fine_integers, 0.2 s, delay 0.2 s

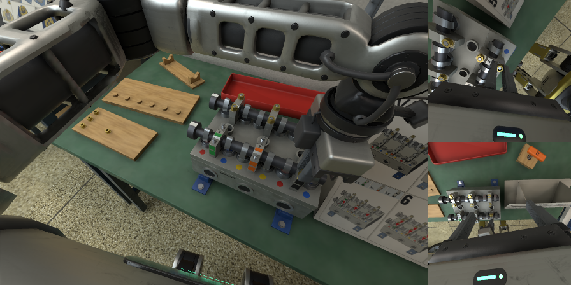R 468 -178 359, 0 0 -100, 0 -100 0, 110. L 305 -95 175, 0 0 -100, -100 -6 0, 13. Base. Head 14 53. Camera 111 18 471, 58 15 -80, 25 -97 0
46821,-17812,35860,-31414,-6,-7,11000,30501,-9491,17527,22828,-21518,-6,1251,0,0,0,2524,9314

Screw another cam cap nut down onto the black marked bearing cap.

46817,-17810,35862,-31414,-6,-7,11000,30520,-9487,17532,24815,-19190,17,2751,2,0,0,2522,9307
